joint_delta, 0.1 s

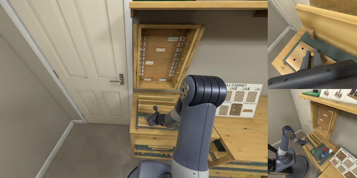R joints -8 41 119 -70 -34 -154, 449 177 893, 39 59 -71, 84 -54 1, 11. Torso joints 528. Base. Camera 23 176 1563, 73 20 -65, 26 -97 0

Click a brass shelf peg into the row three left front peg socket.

R499491501489503514490 B500500500
